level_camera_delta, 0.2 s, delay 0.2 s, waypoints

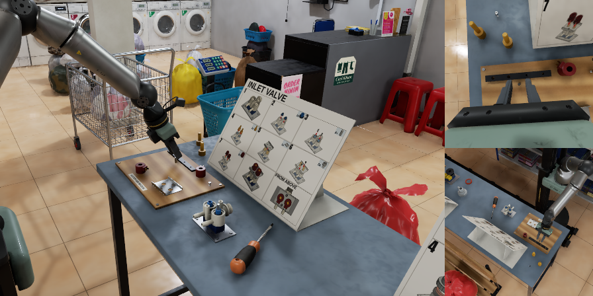R -134 545 1116, 35 91 24, 55 0 -83, 28. Base. Camera 582, 1 43 90, 100 -3 0

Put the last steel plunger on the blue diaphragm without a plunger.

R500514500500500500491 B500500500
